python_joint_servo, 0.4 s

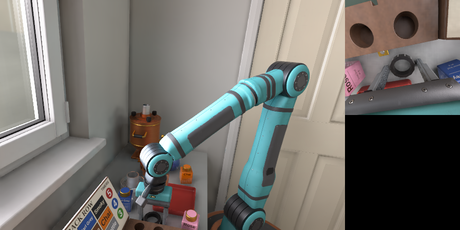R joints -60 -10 132 0 58 122, 277 373 14, 0 0 -100, 88 47 0, 70. Camera -66 806 558, 54 -79 -30, -81 -58 8
arm.servo_j([-1.046, -0.174, 2.308, -0.004, 1.007, 2.132])
arm.gripper.move(0.070)

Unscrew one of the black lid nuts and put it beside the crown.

arm.servo_j([-1.026, -0.209, 2.253, -0.004, 1.099, 2.045])
